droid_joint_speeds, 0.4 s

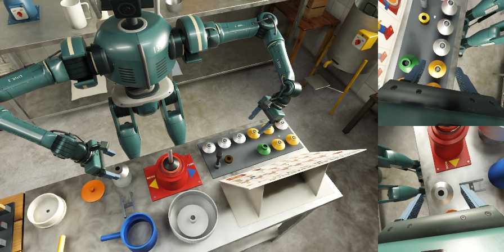R joints 109 73 -124 126 -73 51 -48, 347 -201 120, 1 49 -87, 100 0 0, 92. L joints 61 92 -80 101 -61 70 -92, 337 412 83, -1 -49 -87, -100 1 1, 73. Torso joints 415. Base. Camera 844 -93 926, -57 21 -80, 35 94 1

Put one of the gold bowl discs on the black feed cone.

[0.00, 0.00, 0.00, 0.00, 0.00, 0.00, 0.00, 0.17, -0.16, -0.16, -0.11, -0.17, 0.00, -0.22, -0.15, 0.37, 0.000, 0.000, 0.000, 0.000]
